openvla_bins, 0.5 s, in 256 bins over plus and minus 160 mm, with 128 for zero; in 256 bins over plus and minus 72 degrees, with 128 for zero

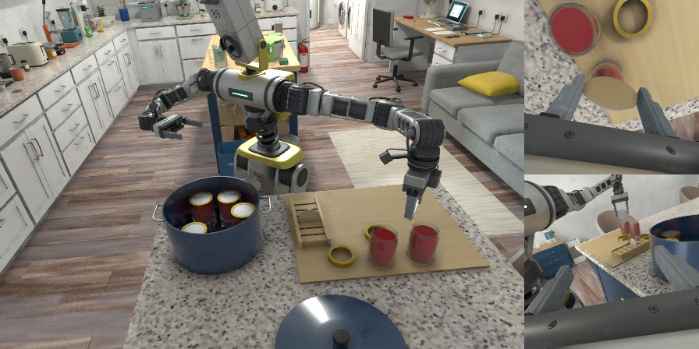R -261 -159 1302, 87 21 -45, -49 48 -73, 104. L 389 82 934, 6 85 53, 57 -47 68, 66. Base. Camera 1664, -7 -85 -53

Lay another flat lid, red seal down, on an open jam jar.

128 128 128 128 128 128 241 128 144 139 128 128 128 144 128 128 128
